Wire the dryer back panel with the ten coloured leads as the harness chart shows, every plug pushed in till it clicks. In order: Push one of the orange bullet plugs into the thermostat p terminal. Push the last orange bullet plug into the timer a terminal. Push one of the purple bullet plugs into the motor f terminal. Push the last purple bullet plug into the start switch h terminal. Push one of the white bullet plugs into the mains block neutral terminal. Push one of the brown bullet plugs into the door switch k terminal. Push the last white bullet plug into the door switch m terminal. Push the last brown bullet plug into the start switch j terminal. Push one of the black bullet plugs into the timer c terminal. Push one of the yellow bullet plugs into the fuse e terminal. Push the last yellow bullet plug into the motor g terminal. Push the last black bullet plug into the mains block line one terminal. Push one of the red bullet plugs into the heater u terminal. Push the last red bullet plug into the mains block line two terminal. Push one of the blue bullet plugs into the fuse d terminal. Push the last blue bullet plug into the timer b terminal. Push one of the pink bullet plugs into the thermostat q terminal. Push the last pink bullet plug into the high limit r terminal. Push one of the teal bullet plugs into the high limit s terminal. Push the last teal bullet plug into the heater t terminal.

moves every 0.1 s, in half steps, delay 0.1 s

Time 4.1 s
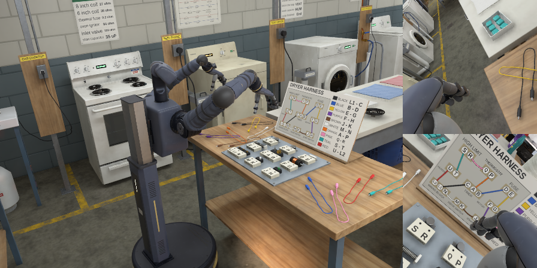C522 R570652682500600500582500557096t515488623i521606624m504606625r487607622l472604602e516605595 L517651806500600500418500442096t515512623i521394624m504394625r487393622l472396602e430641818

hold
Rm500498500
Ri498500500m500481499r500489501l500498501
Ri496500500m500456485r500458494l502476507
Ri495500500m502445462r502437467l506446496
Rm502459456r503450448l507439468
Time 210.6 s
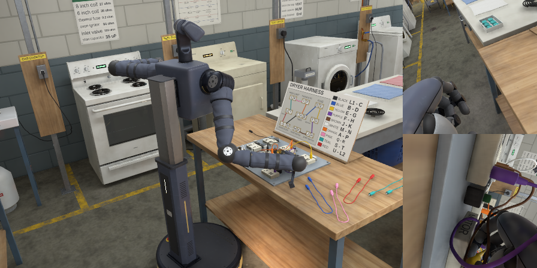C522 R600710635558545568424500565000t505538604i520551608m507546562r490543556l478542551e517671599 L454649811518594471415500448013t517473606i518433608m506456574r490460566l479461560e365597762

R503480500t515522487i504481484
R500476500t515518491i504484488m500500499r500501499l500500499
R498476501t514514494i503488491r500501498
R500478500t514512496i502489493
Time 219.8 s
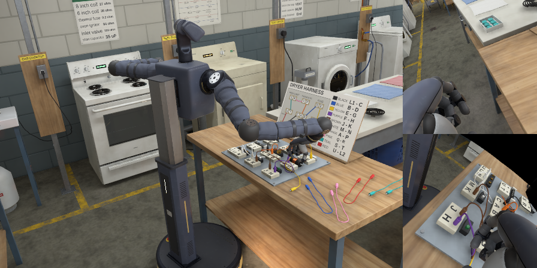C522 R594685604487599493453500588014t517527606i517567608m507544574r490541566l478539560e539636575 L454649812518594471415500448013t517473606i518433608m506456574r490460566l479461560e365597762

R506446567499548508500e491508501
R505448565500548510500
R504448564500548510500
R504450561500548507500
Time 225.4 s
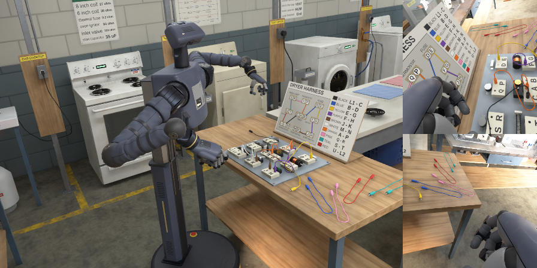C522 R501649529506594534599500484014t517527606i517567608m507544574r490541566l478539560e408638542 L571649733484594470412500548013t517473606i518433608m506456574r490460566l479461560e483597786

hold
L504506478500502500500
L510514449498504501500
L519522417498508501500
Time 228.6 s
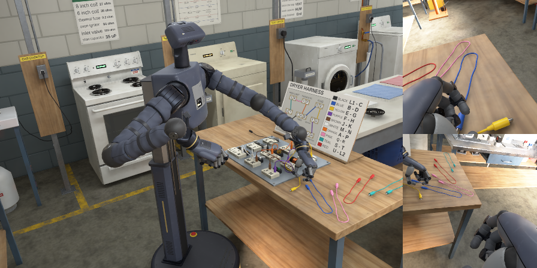C522 R501649529506594534599500484014t517527606i517567608m507544574r490541566l478539560e408638542 L597709591462589476445500584013t517473606i518433608m506456574r490460566l479461560e565645691

hold
hold
hold
L484516484504500492500e502494489
L466536470508502484500e498494474
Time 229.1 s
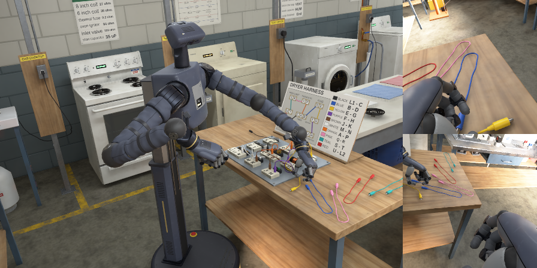C522 R501649529506594534599500484014t517527606i517567608m507544574r490541566l478539560e408638542 L596710590465591477445500583013t517473606i518433608m506456574r490460566l479461560e566645690

L463548470508502484500
L475548479506500491500
L486532491504500495500
L496510498
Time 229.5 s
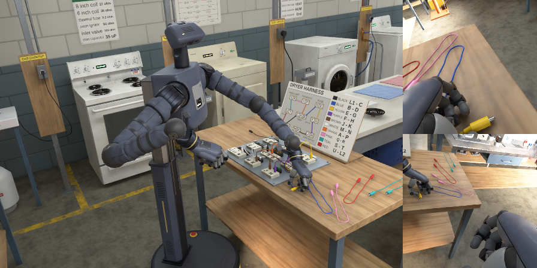C522 R501649528506594534599499484014t517527606i517567608m507544574r490541566l478539560e408638542 L590719585472594482446500584013t517473606i518433608m506456574r490460566l479461560e563646684

hold
Lt500496501i500504500
Li500505500
Lt500496500i500505500
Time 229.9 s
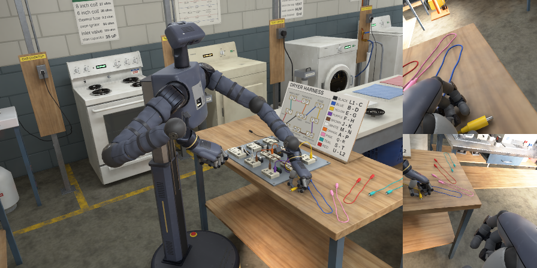C522 R501649529506594534599499484014t517527606i517567608m507544574r490541566l478539560e408638542 L590719585472594482446500584011t518472606i518435608m506456574r490460566l479461560e563646684

Lt500497500i501505500
Li501505500
Lt500498500i501505500
Lt499497500i500505500
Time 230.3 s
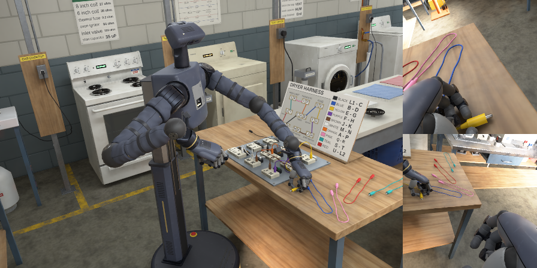C522 R501649529506594534599499484014t517527606i517567608m507544574r490541566l478539560e408638542 L590719585472594482446500584004t518468606i519442608m506456574r490460566l479461560e563646684

Lt499497500i500505500
Lt500499499i500502499m500500499
Lt500496498i501504497m500500497r500499498l500500498
Lt501493496i502507495r500500497l501500497
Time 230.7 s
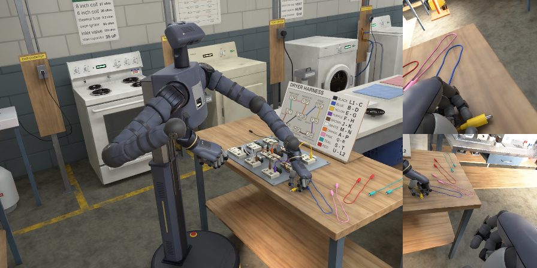C522 R501649529506594534599499484014t517527606i517567608m507544574r490541566l478539560e408638542 L590719585472594482446500584002t518467606i519444608m506456573r490460565l478461559e563646684

Lm500500497r500500497
Lt500492497i501508496m500500497r500500497l501499497
Lt500495499i500506498m500500497r500500497
Lt500496499i500505498m500500497r500500497l500500498
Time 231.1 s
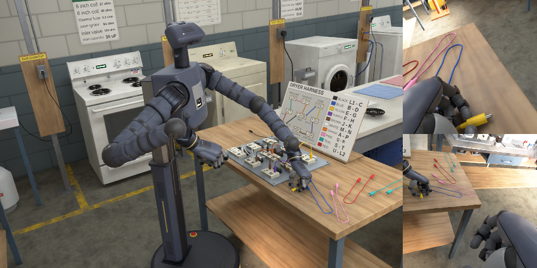C522 R501649529506594534599500484014t517527606i517567608m507544574r490541566l478539560e408638542 L590719586472594482446500584000t518466606i519444607m506456570r490460562l479460556e563646684

Lt500495498i501506497m500500497r500500497l500500498
Li501507496m500500497l500500498
L500498500t501491496i502510495m500500497r500499498l500499498
L500480500502498499500t502484491i503516490m500499498
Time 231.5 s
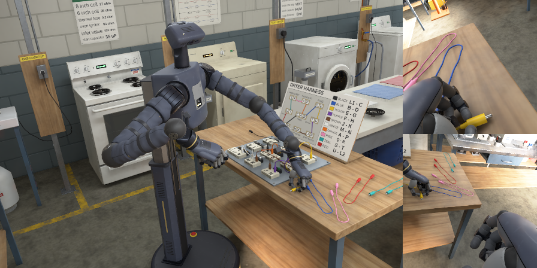C522 R501649529506594534599500484014t517527606i517567608m507544574r490541566l478539560e408638542 L590719586472594482446500584000t518466606i519444608m507456566r490460558l478460553e563646684

L500454503504496495500t502482489i504517488m500499498r500499499l500499499
L500430517509492486500t502484490i503515490m500499498r500499499l500499499
L502416533517488476500t502485491i503514491l500499498
L504416546521484470500t502483490i503516489r500499499
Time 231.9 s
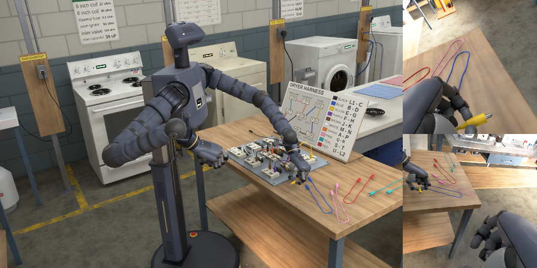C522 R501649529506594534599500484014t517527606i517567608m507544574r490541566l478539560e408638542 L590706589484598488441500581000t518465606i519445607m507455563r490459557l478458552e570637691

L506422553523482466500t502481489i504518488
L507426554527480466500t503479487i505519486r499499499e520448518
L507430554528480467500r499499499e517446503
L507438554531480468500e513450493
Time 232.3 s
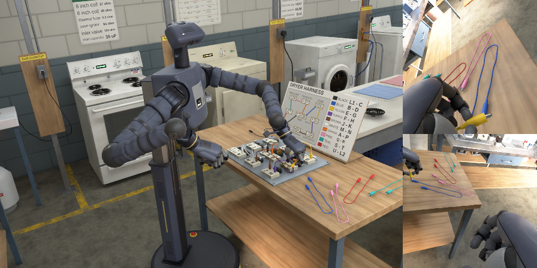C522 R501649529506594534599500484014t517527606i517567608m507544574r490541566l478539560e408638542 L593690602509599505430503571000t518465606i519445607m507455563r490458556l478458551e574626697

L507448554532480469500e508456484
L506462553533480471500
L509474553535480473500
L509486553536480474500
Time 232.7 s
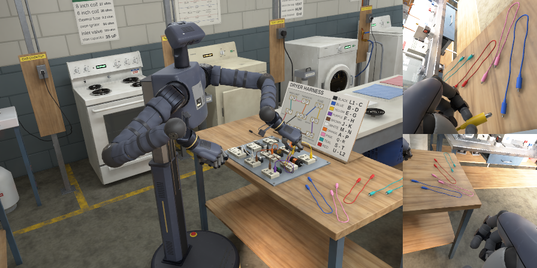C522 R501649529506594534599500484014t517527606i517567608m507544574r490541566l478539560e408638542 L595680615528591530421504561000t518465606i519445607m507455563r490457556l478458550e575618693

L509494553537478473500
L510504555538478475500
L510512555538478478500e491502460
L510526552539478479500e488510459
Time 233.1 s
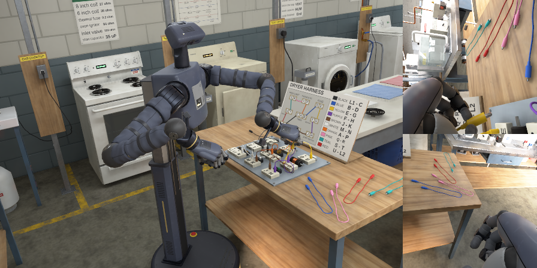C522 R501649529506594534599500484014t517527606i517567608m507544574r490541566l478539560e408638542 L598680627537573558413506548000t518465606i519445607m507455563r490457556l478458550e574617686

L512540551539480479500
L508558541534482483500t502480487
L504572526528484487500t502482489i504517488
L502572513519490492500t501484491i503515490m500500499
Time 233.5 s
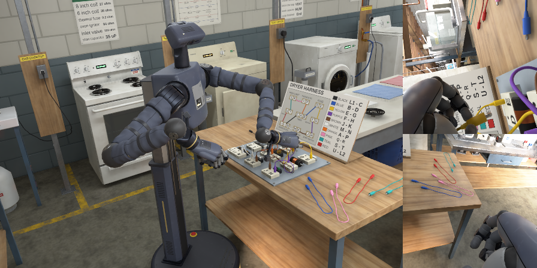C522 R501649529506594534599500484014t517527606i517567608m507544574r490541566l478539560e408638542 L599691637535551579407506537000t518465606i519445607m507455563r490457556l478458550e570627677

L501558504511494495500
L500534500506498498500t502482489i504517488
hold
Lt501486492i502514492r500499499
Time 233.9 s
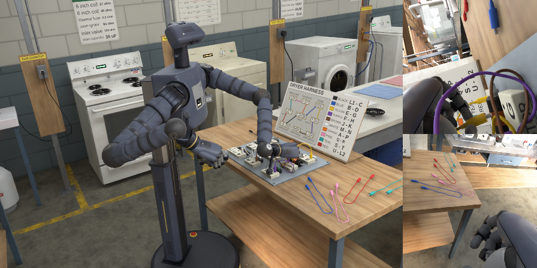C522 R501649529506594534599500484014t517527606i517567608m507544574r490541566l478539560e408638542 L600699637534545583407506535000t518465606i519445607m507455562r490457556l478458550e566633673

Lt501491495i502509495
hold
L500500500
L500502500t501490494i501510494
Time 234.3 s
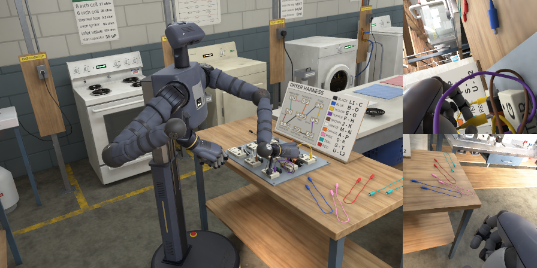C522 R501649529506594534599500484014t517527606i517567608m507544574r490541566l478539560e408638542 L600699637534545582407506535001t518465606i520445608m507455562r490457555l478458550e566633673

L503506498e496512501
L505512494e491520501
L505516496e491520501
L502514499e494516502
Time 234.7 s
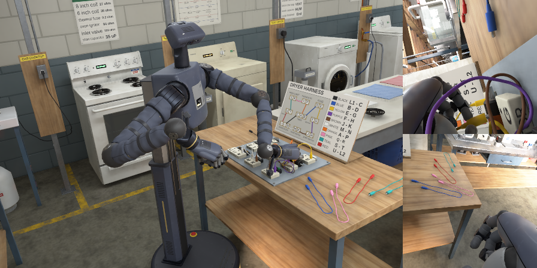C522 R501649529506594534599500484014t517527606i517567608m507544574r490541566l478539560e408638542 L601701637534545582407506535001t518465606i519445608m507455562r490457555l478458550e564636673

Le497510502
L500502500
hold
hold
L500502500
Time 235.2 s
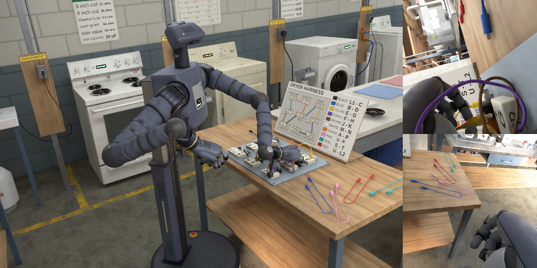C522 R501649529506594534599500484014t517527606i517567608m507544574r490541566l478539560e408638542 L601702637534545582407506535001t518465606i519445608m507455562r490457555l478458550e564638673

L500506500
L500508500
L498506501e496512505
L498506501t501488494i502512493m500500501e495516506
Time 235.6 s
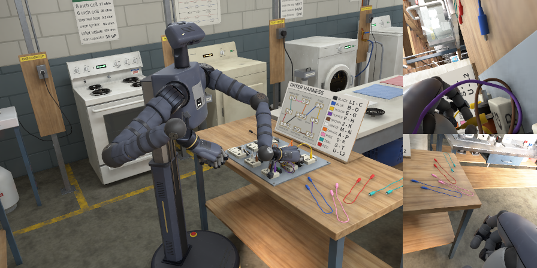C522 R501649529506594534599500484014t517527606i517567608m507544574r490541566l478539560e408638542 L601704636534545582407506535001t518465606i519445608m507455562r490457555l478458550e563639673

L498508501e494514509
Lt502486493i503514492
L501504502t502483491i503516490
Lt502481489i504518488
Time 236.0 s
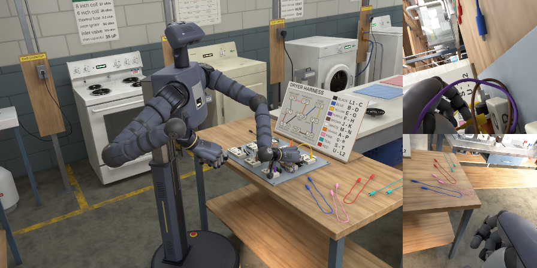C522 R501649529506594534599499484014t517527606i517567608m507544574r490541566l478539560e408638542 L600704636534546582407506535000t517465606i519445608m507455563r490457555l478458550e562641674

Lt503479487i505520486
Lt504477485i505522484
L499502498t504476484i505523483
L498504497
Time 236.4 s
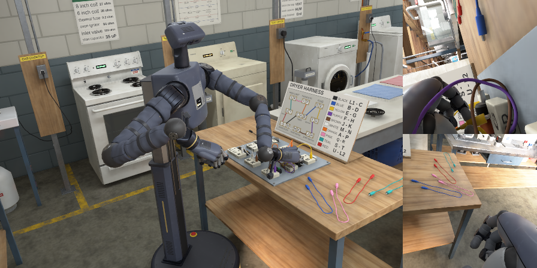C522 R501649529506594534599499484014t517527606i517567608m507544574r490541566l478539560e408638542 L600704636534546582407506535000t517465606i519445608m507455563r490457555l478458550e562641674

L496506495t504475483i506523482e492514503
L495506494e491518504
L495508494e491516501
L495510494e490514500
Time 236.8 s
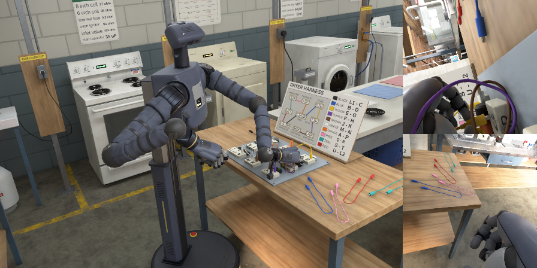C522 R501649529506594534599499484014t517527606i517567608m507544574r490541566l478539560e408638542 L600705636534545582407507535000t516465606i519445608m507455563r490457555l478458550e561644674

L494510495498502501500e492514503
L495512496e492514503
L496514498e493514500
L494514499
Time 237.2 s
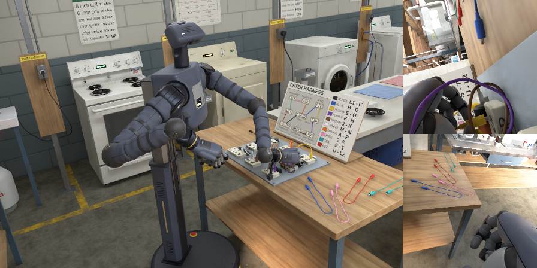C522 R501649529506594534599499484014t517527606i517567608m507544574r490541566l478539560e408638542 L600705635534546582407507535000t515465606i519445608m507455563r490457555l478458550e560646675

L494516499
L494520499
L494522499e487520499
L494520499e487522502
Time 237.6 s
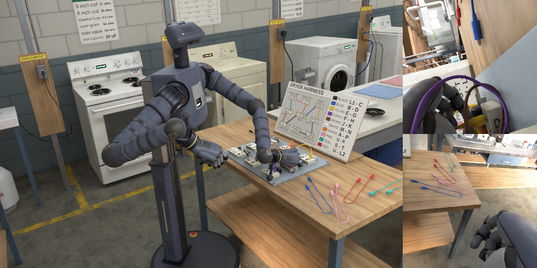C522 R500649529506594534599499484014t517527606i517567608m507544574r490541566l478539560e408638542 L600707635535546582407507535000t514464606i519445609m507455563r490457555l478458550e559647675

Le488518501
hold
hold
hold
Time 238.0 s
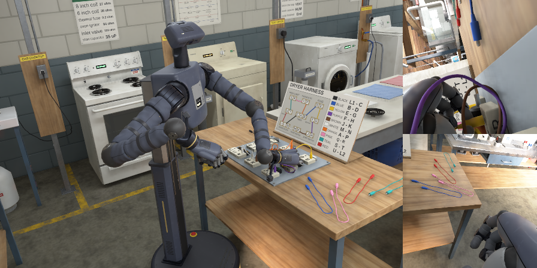C522 R500649529506594534599499484014t517527606i517567608m507544574r490541566l478539560e407637542 L600707635535546582407508535000t514464606i518444609m507455563r490457555l478458550e558649676

L497510500t506478486i505522484m500500501r500501501l500500501
L500506500t505489495i502510492m500501505r500502504l501502502
L500502500t504503500i500494498m500502508r500503508l501503505
L500500500t503509501i499489499m500501506r500501505l501502508
L500500500t503510502i499488499r500500503
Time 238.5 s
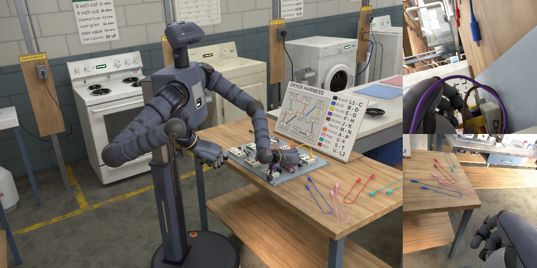C522 R500649529506594534599499484014t517527606i517567608m507544574r490541566l478539560e407638542 L600707635534546582407507536002t516466606i518442607m507457569r490460561l479461554e558649676

L500496500t501508502i499492501m500500502r500500502
L498494501t500502499i499498500m500500504r500500502
L500494503r500500502
Lt500499499i500501500r500500502
